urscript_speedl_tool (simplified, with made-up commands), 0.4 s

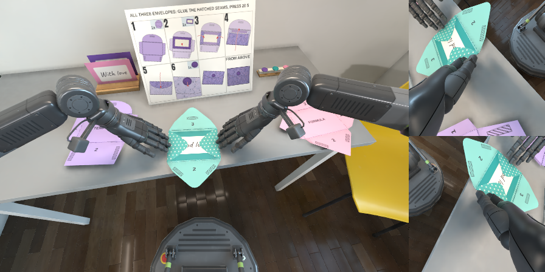R 152 470 274, 30 95 1, -95 30 -3, 30, tips 56 103 75, 27 144 97, 3 153 103, -18 145 97, -40 123 85. L -221 470 249, -30 95 -1, -95 -30 -10, 29, tips 55 -104 74, 27 -143 97, 4 -152 104, -18 -145 98, -40 -122 87. Base. Head 0 49. Camera 494, 0 85 53, 100 0 0

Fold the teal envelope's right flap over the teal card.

right: speedl(in_tool([-0.003, -0.060, -0.104, 0.00, 0.00, 0.00]), a=5)
right: rq_move(185)
right: set_thumb([0.000, 0.000, 0.000])
right: set_index([0.000, 0.000, 0.000])
right: set_middle([0.002, 0.004, -0.008])
right: set_ring([0.000, 0.000, 0.000])
right: set_little([0.000, 0.000, 0.000])
left: speedl(in_tool([-0.003, 0.058, -0.104, 0.00, 0.00, 0.00]), a=5)
left: rq_move(187)
left: set_thumb([0.000, 0.000, 0.000])
left: set_index([0.000, 0.000, 0.000])
left: set_middle([-0.001, -0.004, -0.004])
left: set_ring([0.000, 0.000, 0.000])
left: set_little([0.000, 0.000, 0.000])
set_base([0.000, 0.000, 0.000])
set_head([0.00, 0.00])
